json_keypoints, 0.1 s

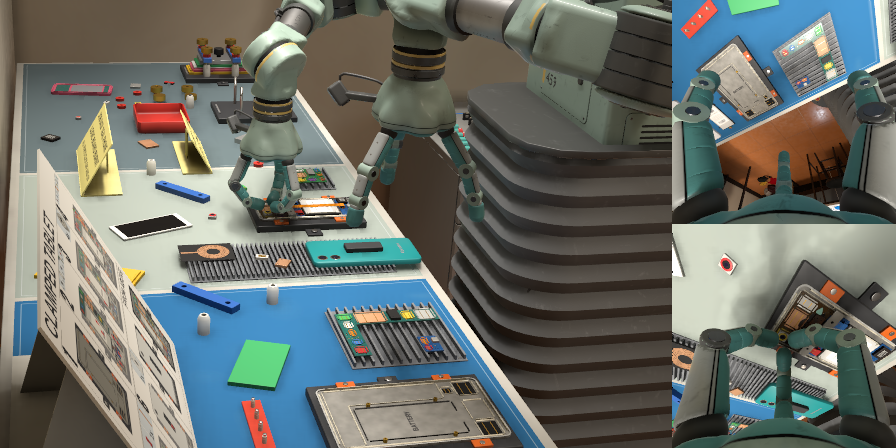R 486 -185 28, 0 0 -100, -100 -2 0, 13, tips 0 -15 133, 12 7 132, -12 7 132. L 409 262 221, 0 0 -100, 0 -100 0, 142, tips 0 82 147, 71 -41 147, -71 -41 147. Base. Camera 786 1410 696, -23 -89 -39, -97 22 6
{"right": {"points": [486.0, -185.3, 147.8, 502.2, -184.7, 27.8, 469.4, -185.5, 27.9], "thumb": [0.0, -15.1, 132.5], "index": [12.2, 6.8, 132.2], "middle": [-12.3, 7.0, 132.2]}, "left": {"points": [409.5, 262.0, 341.0, 409.3, 181.0, 220.9, 409.3, 343.1, 221.0], "thumb": [0.0, 82.0, 146.6], "index": [71.1, -41.1, 146.5], "middle": [-71.1, -41.1, 146.5]}, "base": [0.0, 0.0, 0.000]}

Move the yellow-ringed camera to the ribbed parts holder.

{"right": {"points": [485.6, -185.2, 139.0, 502.1, -184.6, 19.0, 468.8, -185.4, 19.0], "thumb": [0.0, -15.0, 132.5], "index": [12.4, 6.9, 132.4], "middle": [-12.7, 6.8, 132.1]}, "left": {"points": [409.4, 262.2, 341.0, 409.2, 181.1, 221.0, 409.2, 343.2, 220.9]}, "base": [-0.1, 0.0, 0.000]}
